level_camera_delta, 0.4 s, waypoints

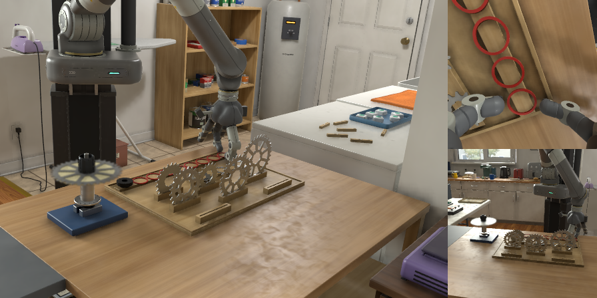R 34 510 1434, 0 100 0, -39 0 92, 46, tips 0 -36 158, 30 124 157, 0 33 160, -30 124 157. Base. Camera 529, 2 32 95, 100 -7 0

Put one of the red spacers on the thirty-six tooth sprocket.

R500500500500500500478t500510500i500500500m500488500r500500500
